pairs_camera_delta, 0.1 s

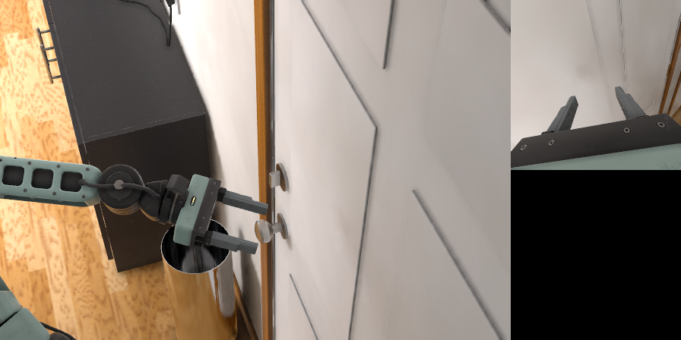R -1 93 1332, 96 27 -1, -21 75 -63, 69. Camera 2373, -2 -66 -75

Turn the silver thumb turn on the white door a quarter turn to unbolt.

position x=-7 y=-8 z=+60 rotation rx=-0.2 ry=-2.1 rz=-4.8 grip=-6
